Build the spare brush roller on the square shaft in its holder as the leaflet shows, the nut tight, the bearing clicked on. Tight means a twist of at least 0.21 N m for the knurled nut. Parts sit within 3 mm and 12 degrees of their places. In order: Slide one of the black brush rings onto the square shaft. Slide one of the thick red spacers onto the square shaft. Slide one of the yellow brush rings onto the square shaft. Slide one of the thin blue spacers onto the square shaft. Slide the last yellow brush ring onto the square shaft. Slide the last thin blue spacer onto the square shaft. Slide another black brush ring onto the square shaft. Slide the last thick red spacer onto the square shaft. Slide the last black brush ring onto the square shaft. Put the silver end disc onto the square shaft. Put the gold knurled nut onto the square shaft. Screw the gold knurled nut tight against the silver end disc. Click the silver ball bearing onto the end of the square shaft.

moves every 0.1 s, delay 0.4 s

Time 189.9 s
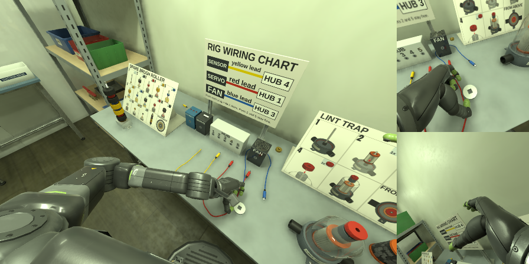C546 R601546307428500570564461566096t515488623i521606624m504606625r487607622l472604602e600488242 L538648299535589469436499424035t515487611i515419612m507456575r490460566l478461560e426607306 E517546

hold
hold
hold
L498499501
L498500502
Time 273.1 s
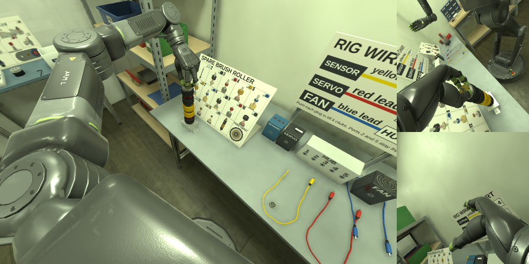C552 R617544282448500585578460548096t515488623i521606624m504606625r487607622l472604602e600486218 L486587381503600496437505577013t525467622i527441625m503437624r490457556l478458551e431541341 E531552

Lt497508501i500489500m500492500r500502502l500501501
Lt492516501i498484500m502486500r500501504l501503503
Lt489518501i498487500m503489500r500502507l501502505
Lt488516500i496493500m503496500r500501506l500501503
Lt494506500r500500504l500500502
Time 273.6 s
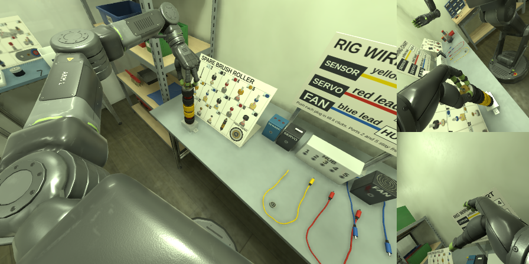C552 R617544282448500585578461548096t515488623i521606624m504606625r487607622l472604602e600486218 L487587382503600496433505574020t525470623i529437625m503433625r490457556l478458551e429541341 E531552

Lt499498501i497499501r500500502l500500502
Lt502495501i498500500r500500502
Lt502495501i499500500
Lr500500502l500500502
L500499499501499500500
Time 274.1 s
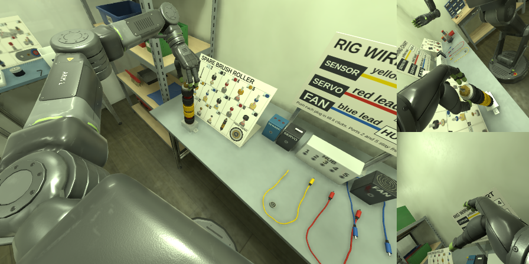C552 R617544282448500585578461548096t515488623i521606624m504606625r487607622l472604602e600486218 L486587381503600496433505574049t513488624i525424625m506424625r490459563l478461556e429541341 E531552

L500499499501486500500r500501501e484496494
L499499499500467500500l501500501
L498498498500454499500
L498498498500450499500t500498500i500501500
L500497498500462499500t500493500i500507500m500506501
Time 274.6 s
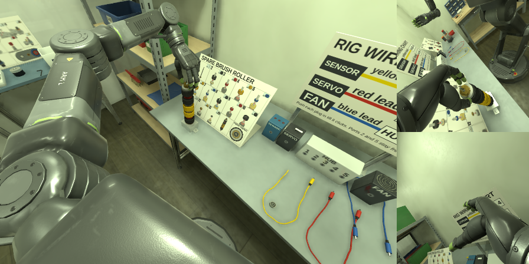C552 R617544282448500585578461548096t515488623i521606624m504606625r487607622l472604602e600486218 L487587382503600497428504569044t515483625i524424625m506424625r490459566l478461559e427540340 E531552

L501498498500482499500t500488500i500512500m500511501e484498490
Lt500488500i500512500m500511500
Lt500491500i500509500m500509500
Lt501487496i499505498m500506497r500499499l500500499
Lt503471488i498512495m499514493r500500497l500500497
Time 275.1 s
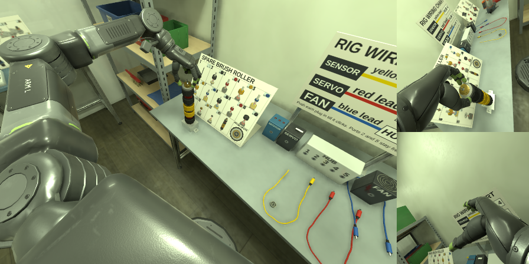C552 R617543282448500585578460548096t515488623i521606624m504606625r487607622l472604602e600485218 L487586382504600499401505511033t515477625i524430625m506429626r490460566l479461559e410541332 E531552

Lt506457478i497518492m499521489
Lt506458478r500500497
Lt506457477i497520492m500524489r500500497l501499498
Lt506458478i497519493r500500497l501499498
L501499499500505500500t505465484i497515495m498520492r500500497l501499498
